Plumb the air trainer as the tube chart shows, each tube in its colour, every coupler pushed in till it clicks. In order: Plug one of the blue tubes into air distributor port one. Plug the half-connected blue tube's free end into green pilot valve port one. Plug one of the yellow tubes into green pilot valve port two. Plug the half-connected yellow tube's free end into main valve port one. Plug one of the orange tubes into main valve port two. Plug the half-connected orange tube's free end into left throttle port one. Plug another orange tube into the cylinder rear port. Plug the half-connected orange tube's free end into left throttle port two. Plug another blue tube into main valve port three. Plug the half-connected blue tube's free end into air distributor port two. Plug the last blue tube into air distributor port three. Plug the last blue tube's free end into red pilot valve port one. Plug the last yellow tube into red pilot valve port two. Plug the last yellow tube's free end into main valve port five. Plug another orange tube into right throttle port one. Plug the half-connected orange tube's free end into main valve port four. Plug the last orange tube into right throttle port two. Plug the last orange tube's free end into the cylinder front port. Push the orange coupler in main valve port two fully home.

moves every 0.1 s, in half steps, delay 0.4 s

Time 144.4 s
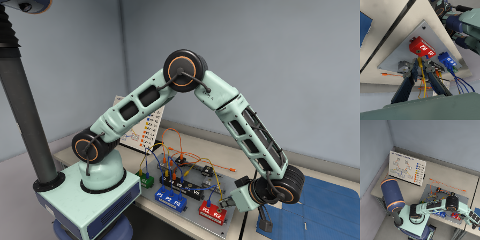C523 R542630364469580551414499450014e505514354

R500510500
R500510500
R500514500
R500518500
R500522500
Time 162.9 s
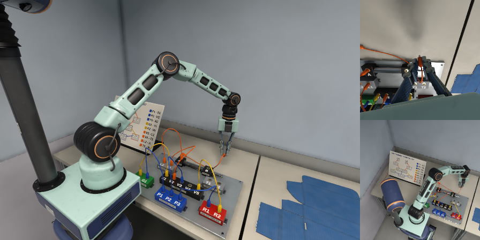C523 R556623438498598482599500487014e482517426

R453518428450472493500
R463532445461478492500
R477536467478486494500
R490532485489494497500
R497518495497498499500
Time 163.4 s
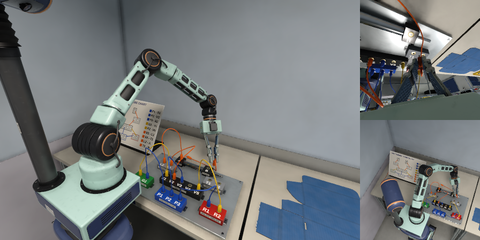C523 R540623417512578439598500520014e464517437

hold
hold
hold
hold
R499508498500500504500
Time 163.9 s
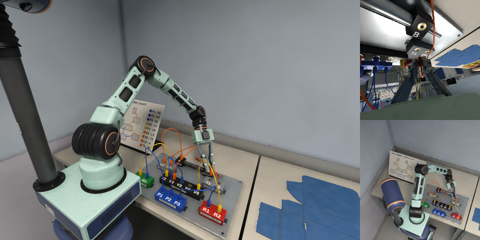C523 R537629413519571432596500526014e459523443

R499516498498500508500
R501518497
R500518500
R500516500
R500512500
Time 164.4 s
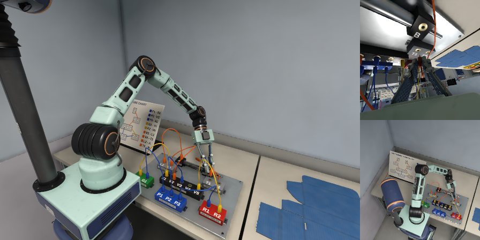C523 R537631412516571431596503526014e461524443

R500510500
R500512500
R500514500
R500516500
R500520500
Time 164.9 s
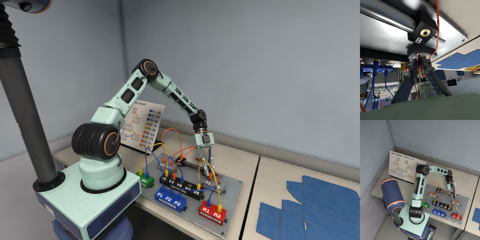C523 R537634412516571431596504526014e462526444

R500524500
R500522500
R500516500
R500508500
R500502500
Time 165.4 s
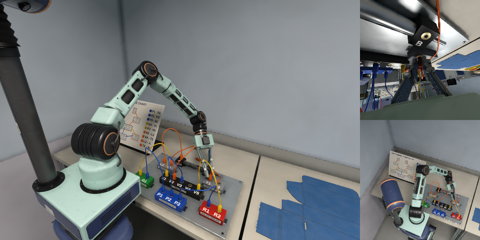C523 R537637412516570430596503526014e463529445

R500500500
hold
hold
R498500501501500502514
hold
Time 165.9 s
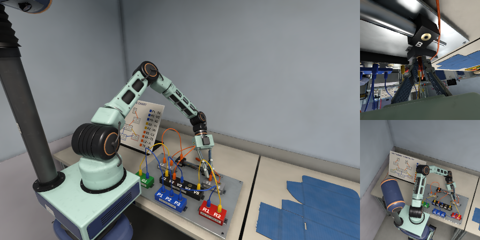C523 R537637412516570431596504526014e463528445

hold
hold
hold
hold
R498492505
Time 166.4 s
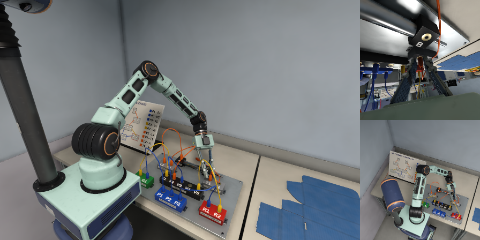C523 R537637412516571431596504526028e463528445

R498478517
R495460532504500500500
R493446550508498502500
R499452556523492508500
R511478553543484515500
R518494549556478522518
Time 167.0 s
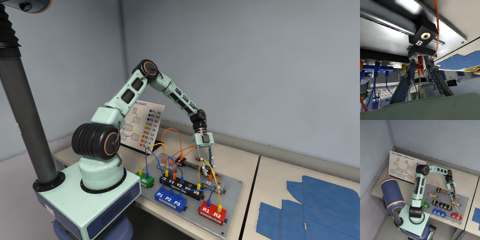C523 R537632416516572432596504526028e461525444

R514502554557474525500
R505498566556472526500
R492492577555470529500
R484486582554468532500
R479484578551470534500
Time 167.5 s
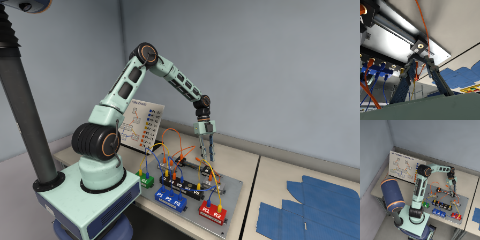C523 R539626431511594467590505543038e467507426

R478484567548472537500
R480486550548472542500
R484496536547474543500
R488514527542478543500
R490532519530486534500
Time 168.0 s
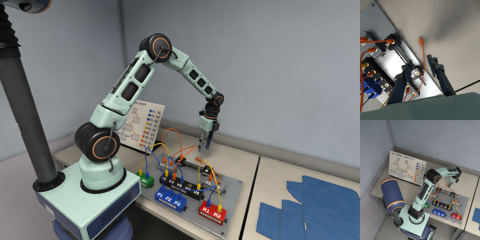C523 R534622451484598513573503568046e482503409

R493544508518492520500
R495536503508496510500
hold
R500504500
hold
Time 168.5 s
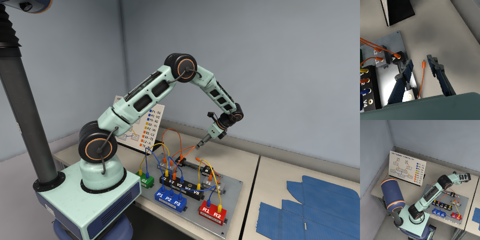C523 R531627458451580536560500580046e502518402

hold
R502506499500504500482
R502512499500508500500
R500520500500514500500
R500530500500520500500
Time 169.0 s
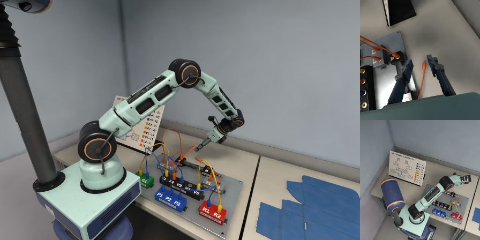C523 R531629458450579536559500581046e504520402

R499536498501522497500
R501542497501524497500e507502484
R502544499500520500500e511508487
R502544499500516500500
R501538502500510500500
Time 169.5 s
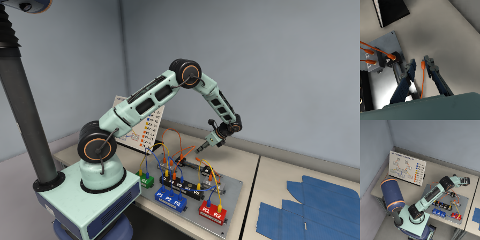C523 R531636458456579543570500571028e504520400

R502532499499506498500
R502524499
R499514498500500500479
R500506500
hold
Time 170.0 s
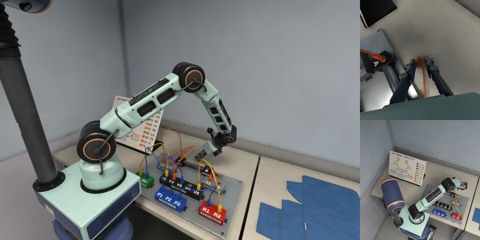C523 R531647458462579549579500561028e507524399

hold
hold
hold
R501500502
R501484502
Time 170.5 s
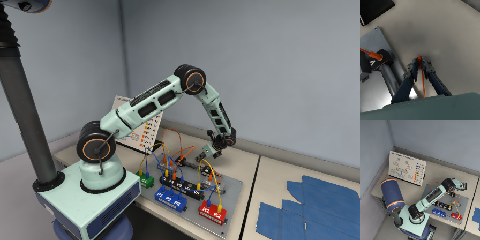C523 R531648458462579549579500562014e508525399

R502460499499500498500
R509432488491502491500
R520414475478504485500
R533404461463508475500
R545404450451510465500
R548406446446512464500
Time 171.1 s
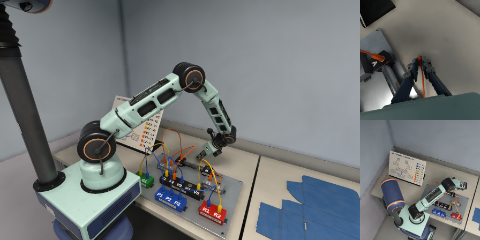C523 R532642457464580548579500561015e503518399

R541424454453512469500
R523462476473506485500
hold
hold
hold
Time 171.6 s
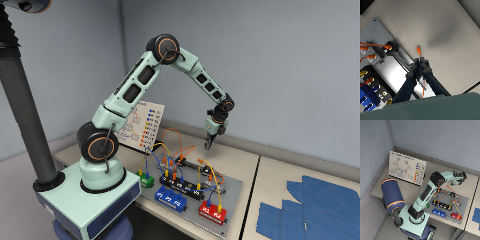C523 R542617445491598516584499554004e479499406

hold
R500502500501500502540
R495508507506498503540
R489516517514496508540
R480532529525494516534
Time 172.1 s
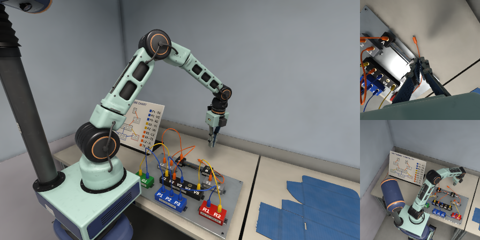C523 R544614443495600508585500552004e478500407

R472546541533492523500
R470554537541492528500
R472552532544490530500
R480556518538492527500
R487562509527496519500
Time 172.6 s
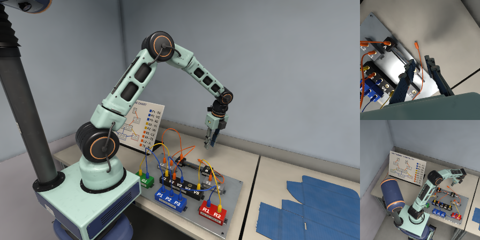C523 R540620448486597521583500556045e486503404

R491554505515498510500
R496538500506500503500
R500518500
hold
hold
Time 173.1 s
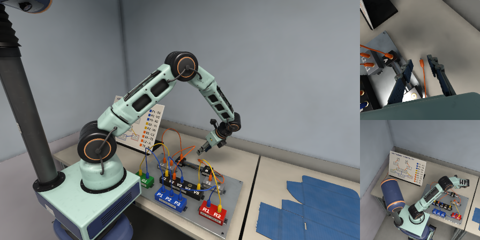C523 R535635454463580547579501561046e504518397

hold
hold
hold
R498500501
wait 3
R500506500501500502482
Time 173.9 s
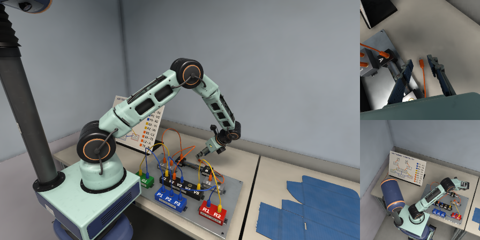C523 R534639454463579549579500561046e505519397

R500512500
R500520500
R500526500
R500532500
R502532499
R500524500
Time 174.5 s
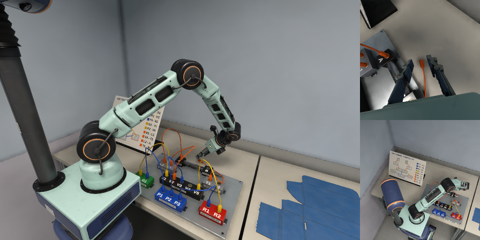C523 R534641455462579549579500561033e506521397

R500514500500500500478
hold
R500504500
hold
hold
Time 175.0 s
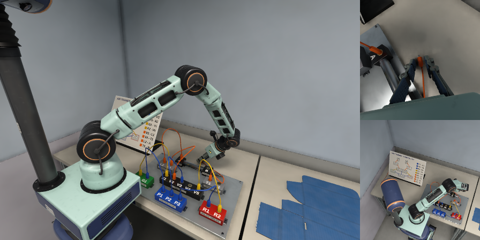C523 R534648455462578549579500561028e509526398

hold
R500500500
R500484500
R502462499499500498500
R506446490494502494500
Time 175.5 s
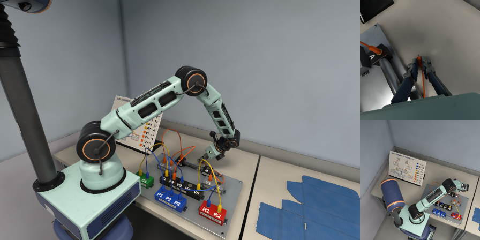C523 R534648454462578549579501561013e509526398

R512442477484508488500
R524448457469516481500
R532456439455522472500
R533466436451524472500
R530472442450524475500
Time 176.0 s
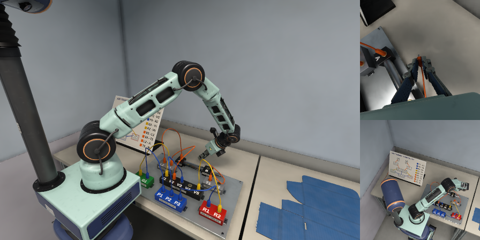C523 R535640453466581547580500560013e502516398

R519482455452524479500
R509488467455526481500
R498492476455530484500
R490496482454534487500
R481502490450536489500
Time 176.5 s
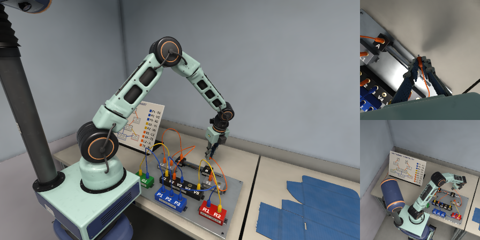C523 R543629438493599514591501541013e482503409

R475504496448540492500
R466506501448542497500
R460508502448544501500
R453508494450544505500
R447502479453546510500
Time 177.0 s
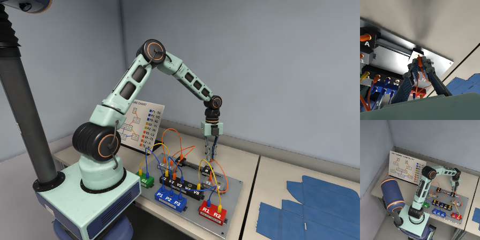C523 R540628432502596472599501511013e470513431

R444490449459542513500
R444480419467540514500
R450474406480530509500
R460478403489518506500
R470498421495510503500
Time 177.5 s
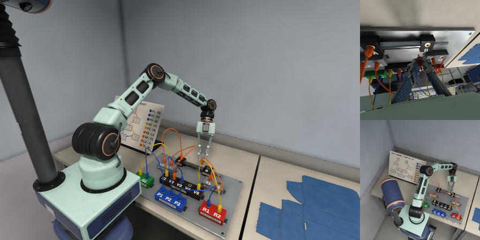C523 R528628429480574435595500470013e472535444

R478518439496506502500
R488530466496504502500
R495528487
R500518496
hold
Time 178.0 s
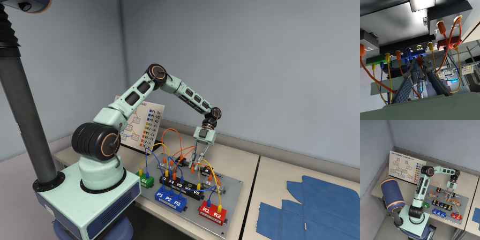C523 R517624406462563432587500451013e473531442

hold
hold
R500508500
R500516500
R500518500
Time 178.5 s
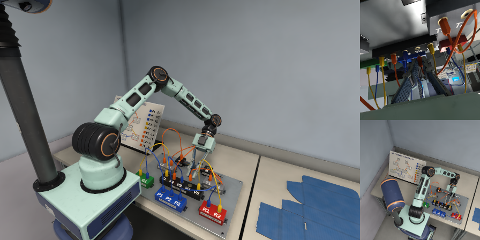C523 R516629403461562432587500450013e474533443

R500516500
R500514500
R500514500
R500512500
R500512500
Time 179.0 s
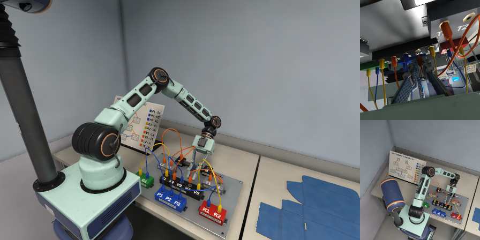C523 R516632403460562432587500450013e475535443

R500514500
R500516500
R500520500
R500524500
R500520500
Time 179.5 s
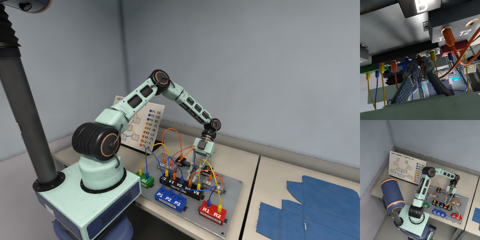C523 R516635403461561432587500450013e476538444

hold
R500508500
R500500500
hold
hold
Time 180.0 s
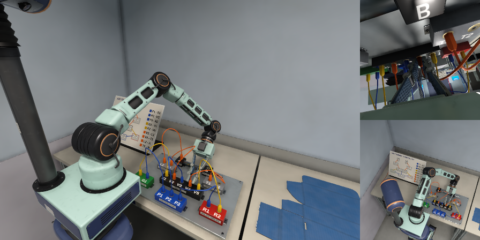C523 R516637403460560431587500450013e476540444

R500500500502500499514
hold
hold
hold
R501498502
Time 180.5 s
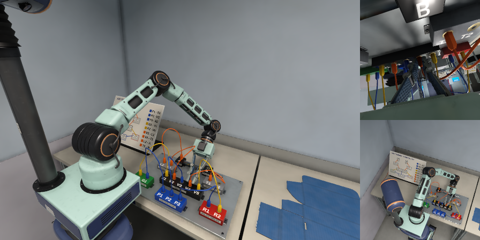C523 R516637403461562432587500450013e476538444

R506488511
R513474523
R522454540
R532436553502500499500
R544420555516500491500
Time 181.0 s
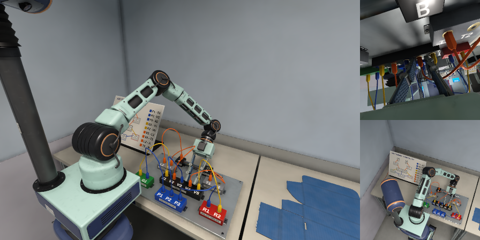C523 R516636403461562432587500450028e475537444

R549412548530500484500
R548402546542500477500
R543404549546498475500
R531406544542498477500
R519410538537500480500
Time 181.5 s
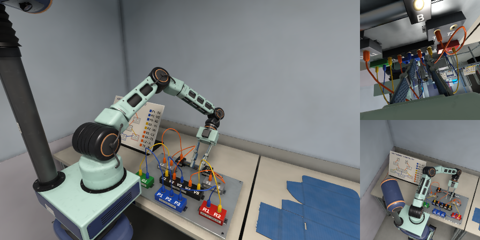C523 R525620416464569437587500450028e474527439

R506432524526500485500
R500458516516500491500
R500482509507500496500
hold
hold
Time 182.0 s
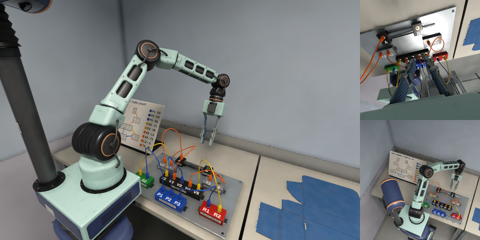C523 R534595427483593468587500451028e465503424

hold
hold
B500505501
B501513502
B501521503
B501526504
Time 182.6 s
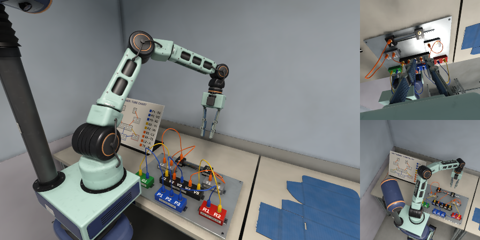C523 R534591428485595473587500451028e463501422

B501527504
B501524504
B501516503
B500507501
hold
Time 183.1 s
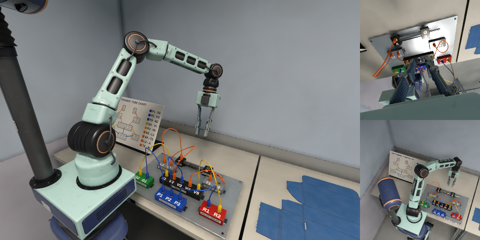C523 R525591435485595473588500452028e453501428

R502500499501500502500
hold
hold
hold
R485498510502492499500
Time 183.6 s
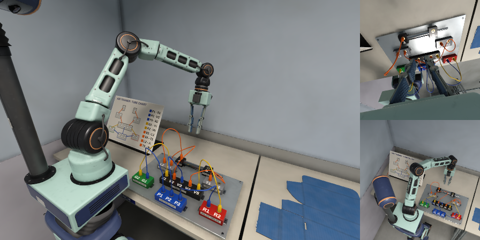C523 R520591438486595473588500453028e450501431

R467496523505480497500
R438490541511464496500
R416486555516450496500
R399484565519442497500
R395484570521440497500
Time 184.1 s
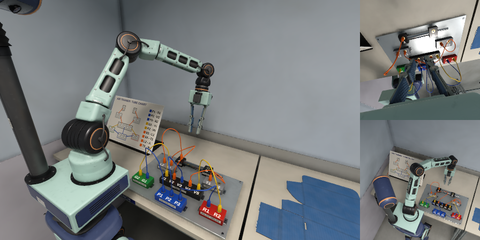C523 R518591440487595473590501457028e446499429

R394488568523440501500
R391492567523440504500
R390498565523438508500
R388502562522438511500
R386508558524440514500
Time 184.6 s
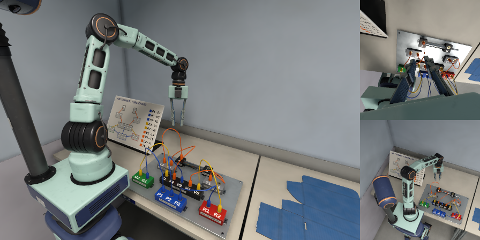C523 R493587457501599487600500506028e429486411

R383512558523440517500
R384514555521442521500
R382518551520442523500
R384524546515444524500
R382530542513446523500
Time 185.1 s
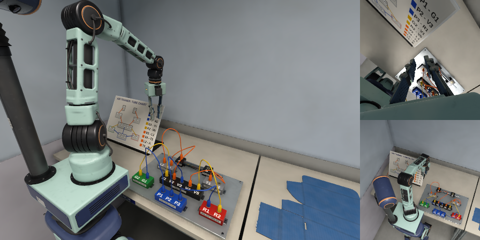C523 R462588474494599508580500560028e425482399

R381536541510448522500
R382538535507450521518
R382540531504452520500
R380544527503454519500
R379548526501456518500e475542575
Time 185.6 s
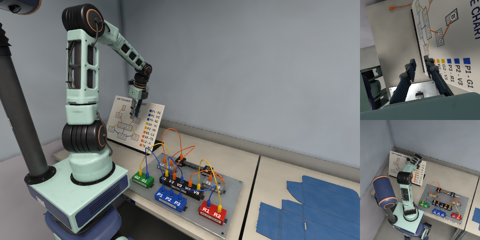C523 R429594487469594512537500593028e424485409

R384548521499458514500
R385552520500460512500
R384554518500462512500
R385556515498462513500
R390558515497464511500
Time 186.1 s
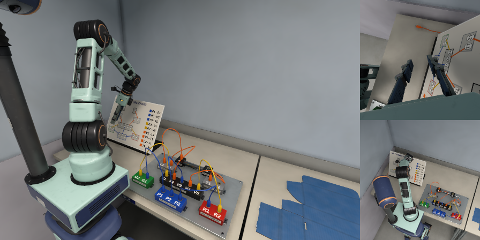C523 R397606495452588496493501600046e418495429

R394562515498466508500
R400564514498468508500
R415566511498472508500
R432564510497478506500
R458552507498486505500
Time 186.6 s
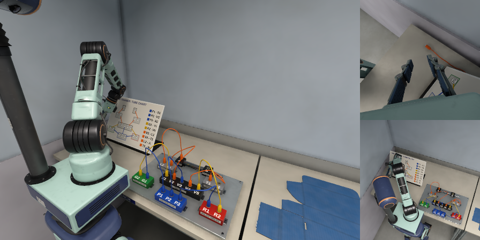C523 R366621499449582475457501590046e408514448

R480540504
R495520503501500502500
hold
R502500499
hold
